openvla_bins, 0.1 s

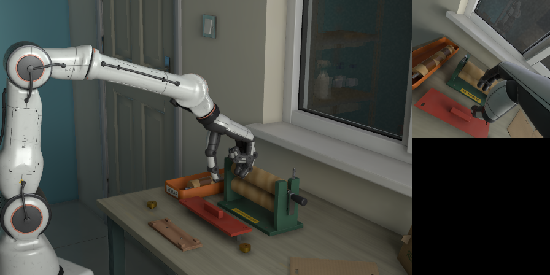R 63 100 1771, 1 96 28, 85 -15 51, 58, tips 21 26 176, 34 106 178, 9 106 178, -14 57 94, -31 56 84. Base. Camera 1485, 1 -96 -27

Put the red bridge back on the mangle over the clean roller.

119 142 128 128 129 128 110 128 128 128 128 128 128 128 128 128 128 128 128 128 128 128 128 128 128
